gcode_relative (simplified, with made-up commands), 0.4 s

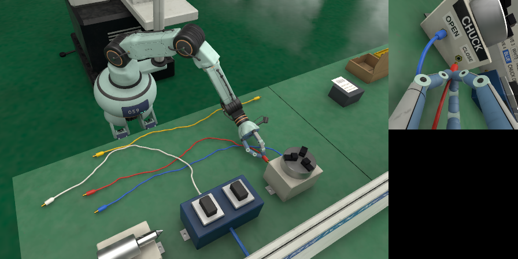R 639 353 48, 95 1 -30, 15 -88 45, 1, tips 0 -9 147, 5 3 145, -9 7 147. Base. Camera 1093 -252 951, -58 34 -74, 48 88 3

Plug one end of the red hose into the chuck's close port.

G91 G1 X15.1 Y3.5 Z1.8 A0.0 B-0.7 C-1.9 S0.0
